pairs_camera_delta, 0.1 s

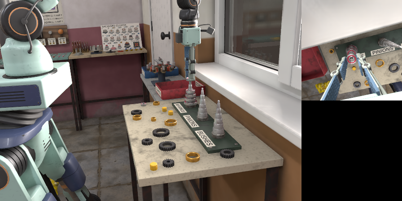R 156 -103 1146, 6 95 30, 16 29 -94, 31. Base. Camera 1206, -6 -95 -30

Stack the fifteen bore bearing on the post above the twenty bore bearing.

position x=+1 y=+16 z=+5 rotation rx=+0.1 ry=+0.1 rz=-0.1 grip=-12 | base forward=+0 left=+0 turn_left=+0.0
